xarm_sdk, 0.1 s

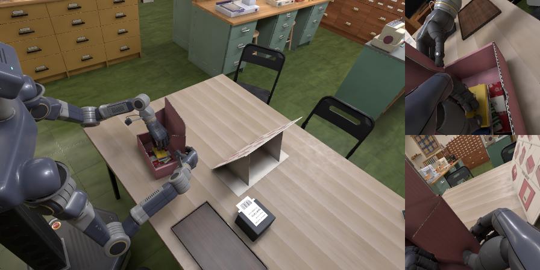R 586 -74 120, 2 90 -43, 100 -2 0, 15, tips 15 34 124, 21 64 125, 4 64 125, -13 64 122, -27 63 110. L 511 40 67, 1 0 -100, -32 95 0, 11, tips 16 -35 124, 20 -61 125, 4 -62 125, -12 -63 122, -28 -65 109. Base. Camera 197 -702 992, 43 55 -71, 85 -52 11
right.set_servo_cartesian([586.1, -73.7, 119.8, 179.8, -64.8, 89.0])
right.set_gripper_position(129)
right.move_thumb(14.8, 34.1, 123.5)
right.move_index(21.2, 63.5, 124.7)
right.move_middle(4.0, 63.9, 124.9)
right.move_ring(-12.9, 63.8, 122.2)
right.move_little(-27.3, 63.1, 109.6)
left.set_servo_cartesian([510.7, 40.2, 66.8, -180.0, 0.3, -161.4])
left.set_gripper_position(97)
left.move_thumb(15.5, -35.3, 123.7)
left.move_index(20.5, -60.5, 124.9)
left.move_middle(4.3, -61.9, 125.3)
left.move_ring(-12.3, -63.2, 121.6)
left.move_little(-27.6, -64.8, 109.2)
base.move(0.0, 0.0, 0.0)

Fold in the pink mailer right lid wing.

right.set_servo_cartesian([586.4, -92.4, 120.2, 180.0, -64.8, 88.7])
right.set_gripper_position(281)
right.move_thumb(15.3, 20.5, 123.5)
right.move_index(21.1, 72.2, 125.0)
right.move_middle(4.0, 72.5, 124.9)
right.move_ring(-12.4, 73.3, 121.2)
right.move_little(-27.4, 72.0, 109.6)
left.set_servo_cartesian([501.3, 48.1, 88.5, -178.4, 0.1, -161.9])
left.set_gripper_position(191)
left.move_thumb(15.0, -27.1, 124.2)
left.move_index(20.5, -67.1, 125.5)
left.move_middle(4.3, -66.9, 125.2)
left.move_ring(-12.3, -67.2, 121.6)
left.move_little(-27.6, -69.4, 109.2)
base.move(0.1, -0.2, 0.0)
